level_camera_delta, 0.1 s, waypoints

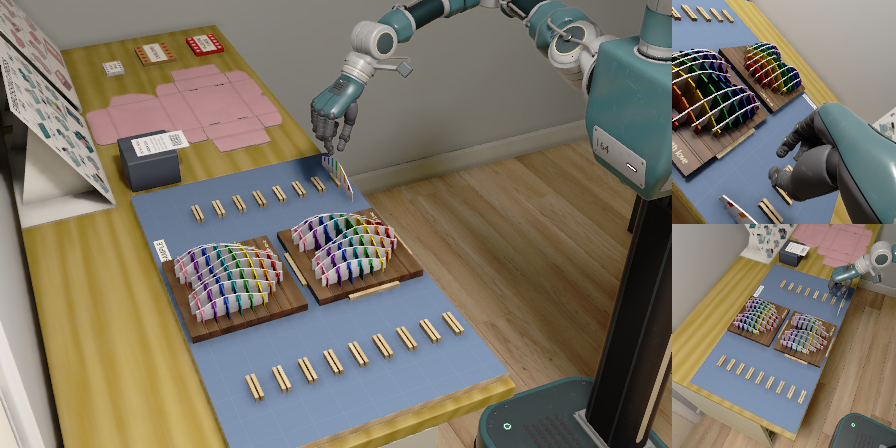R -5 797 1355, -7 99 -10, -71 -12 -70, 4, tips 15 33 124, 16 61 125, 6 44 74, -10 40 66, -21 39 60. Camera 947, 0 59 81, 100 1 0

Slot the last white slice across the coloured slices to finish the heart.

R499537568501537501499t500500500i500500500m500500500r500501500l500500499
